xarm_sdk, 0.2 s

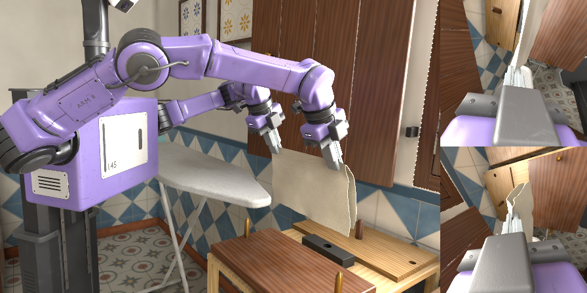R 643 86 305, 29 37 -88, -55 -69 -47, 2. L 483 212 305, 28 37 -89, -55 -69 -46, 3. Base. Camera 637 -690 476, -33 93 -19, 94 34 2
right.set_servo_cartesian([643.4, 85.9, 305.3, -151.7, 0.2, -38.8])
right.set_gripper_position(21)
left.set_servo_cartesian([483.0, 211.7, 304.8, -152.3, 0.4, -38.4])
left.set_gripper_position(23)
base.move(0.0, 0.0, 0.0)

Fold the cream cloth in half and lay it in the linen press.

right.set_servo_cartesian([641.9, 84.7, 307.0, -151.6, 0.0, -38.7])
right.set_gripper_position(0)
left.set_servo_cartesian([481.5, 210.5, 305.5, -152.2, 0.4, -38.3])
left.set_gripper_position(0)
base.move(21.4, 0.3, 1.7)
